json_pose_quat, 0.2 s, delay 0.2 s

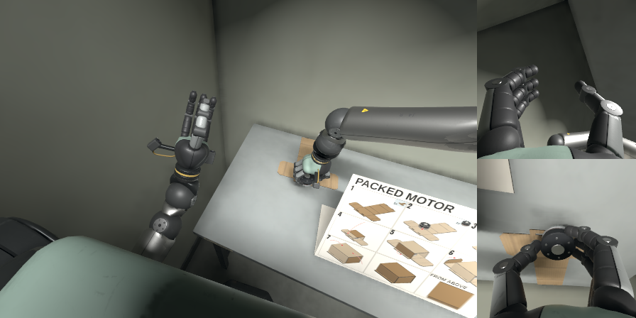R 594 -118 61, 13 0 -99, -10 99 -1, 51, tips 0 -33 144, 23 21 145, 0 36 147, -23 33 147. L 440 191 439, 55 -15 82, -78 -45 44, 60, tips 0 40 145, 23 -38 147, 0 -38 147, -23 -38 147. Base. Camera 127 21 686, 60 18 -78, 28 -96 0
{"right": {"position": [0.594, -0.118, 0.061], "rotation": [0.066, -0.051, 0.997, -0.001], "gripper": 0.051, "thumb": [0.000, -0.033, 0.144], "index": [0.023, 0.021, 0.145], "middle": [0.000, 0.036, 0.147], "ring": [-0.023, 0.033, 0.147]}, "left": {"position": [0.440, 0.191, 0.439], "rotation": [0.517, 0.284, 0.090, 0.802], "gripper": 0.060, "thumb": [0.000, 0.040, 0.145], "index": [0.023, -0.038, 0.147], "middle": [0.000, -0.038, 0.147], "ring": [-0.023, -0.038, 0.147]}, "base": [0.000, 0.000, 0.000]}

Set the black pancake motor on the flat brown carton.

{"right": {"position": [0.652, -0.125, 0.061], "rotation": [0.066, -0.233, 0.970, 0.013], "gripper": 0.036, "thumb": [0.000, -0.007, 0.136], "middle": [0.000, 0.013, 0.142], "ring": [-0.023, 0.013, 0.142]}, "left": {"position": [0.439, 0.191, 0.439], "gripper": 0.059, "thumb": [0.000, 0.039, 0.145], "index": [0.023, -0.038, 0.146], "middle": [0.000, -0.038, 0.146], "ring": [-0.023, -0.038, 0.146]}}
